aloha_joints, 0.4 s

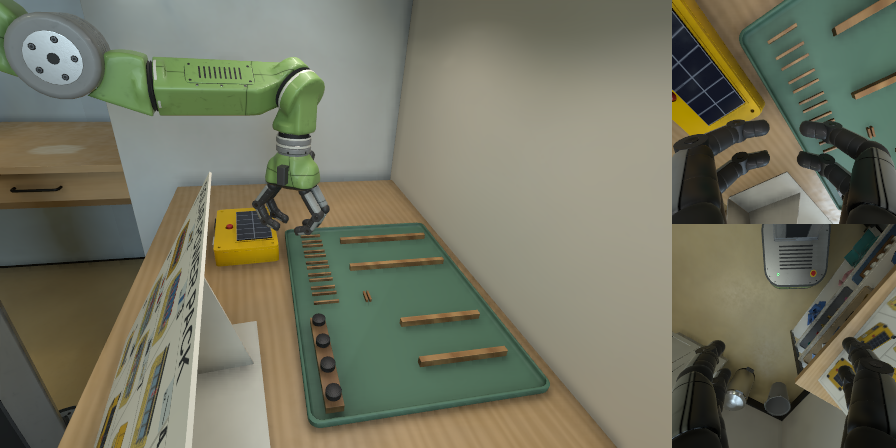R joints -20 -43 87 74 105 165 35, 377 -91 1058, 0 0 -100, 0 100 0, 126, tips 18 -74 147, 18 74 147, -18 74 147, -18 -74 147. L joints 62 -10 65 33 147 112 -75, 288 563 889, 3 -7 -100, 91 41 -1, 29, tips 18 22 130, 18 -22 130, -18 -22 130, -18 22 130. Torso joints 830. Base. Camera 743 175 1237, -58 65 -49, 73 68 5
[1.088, -0.178, 1.142, 0.581, 2.565, 1.948, -1.302, 0.23, 0.018, 0.022, 0.130, 0.018, -0.022, 0.130, -0.018, -0.022, 0.130, -0.018, 0.022, 0.130, -0.341, -0.746, 1.517, 1.292, 1.837, 2.872, 0.607, 1.00, 0.018, -0.074, 0.147, 0.018, 0.074, 0.147, -0.018, 0.074, 0.147, -0.018, -0.074, 0.147, 0.830, 0.000, 0.000, 0.000]

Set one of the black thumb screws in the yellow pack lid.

[0.877, 0.082, 0.978, 0.364, 2.519, 1.933, -1.814, 0.23, 0.018, 0.022, 0.130, 0.018, -0.022, 0.131, -0.018, -0.023, 0.130, -0.018, 0.022, 0.130, -0.342, -0.754, 1.539, 1.279, 1.829, 2.879, 0.601, 1.00, 0.018, -0.074, 0.147, 0.018, 0.074, 0.147, -0.018, 0.074, 0.147, -0.018, -0.074, 0.147, 0.826, 0.000, 0.000, 0.000]
